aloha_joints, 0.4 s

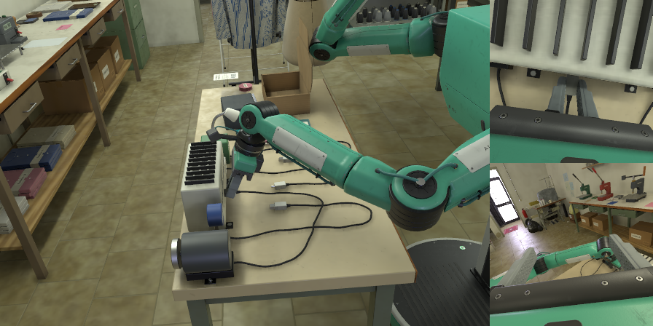R joints 76 38 -24 137 -110 69 42, 441 -79 467, 58 81 -7, 81 -59 -6, 110. L joints 74 18 -66 73 -127 86 43, 782 86 58, 40 -3 -92, -9 -100 0, 17. Torso joints 553. Camera 792 976 683, -5 -85 -53, -99 11 -8
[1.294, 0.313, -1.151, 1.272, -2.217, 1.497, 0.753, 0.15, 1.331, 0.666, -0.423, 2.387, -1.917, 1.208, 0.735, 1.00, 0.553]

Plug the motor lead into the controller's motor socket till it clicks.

[1.293, 0.314, -1.148, 1.273, -2.210, 1.501, 0.753, 0.28, 1.332, 0.666, -0.423, 2.388, -1.917, 1.209, 0.736, 1.00, 0.553]
